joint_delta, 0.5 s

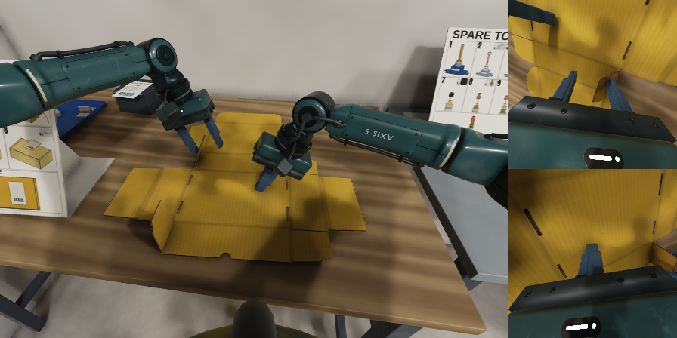R joints 79 27 -84 88 -88 68 -118, 503 -16 16, 3 42 -91, 7 90 42, 0. L joints 95 25 -100 61 116 -76 28, 586 113 67, -3 -34 -94, 7 94 -34, 56. Torso joints 261. Base. Head 0 42. Camera 111 0 416, 74 0 -67, 0 -100 0

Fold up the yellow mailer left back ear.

R492495494492496495497500 L462460501486480537517499 B500500500
